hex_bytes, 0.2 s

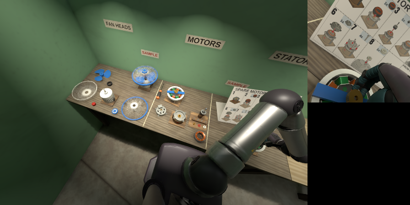R 682 767 182, 0 100 0, 23 0 97, 21, tips 10 29 123, 24 66 125, 5 64 124, -10 42 56, -22 42 51. Base. Camera 874, 0 85 52, 100 0 0

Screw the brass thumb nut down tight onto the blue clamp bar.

7FF7F87FE7FF7FD9A3F2180780D7FA8007EF7FB800800800800800800800800800800800800
